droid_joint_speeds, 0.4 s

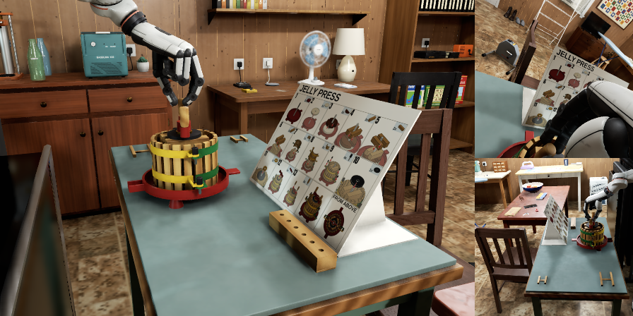R joints -5 7 101 -49 48 46, 692 -18 246, 9 -2 -100, 84 -54 9, 13, tips 20 49 176, 35 85 179, 9 83 178, -15 62 79, -32 60 72. Torso joints 401. Base. Camera 354 -974 414, 44 84 -31, 89 -46 0

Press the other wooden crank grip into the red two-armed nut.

[0.00, -0.03, -0.07, 0.03, 0.09, -0.11, 0.73, 0.002, -0.041, 0.000, -0.002, 0.032, -0.003, 0.001, 0.039, 0.000, -0.001, -0.004, 0.009, 0.000, -0.005, 0.006, 0.000, 0.000, 0.000, 0.000]
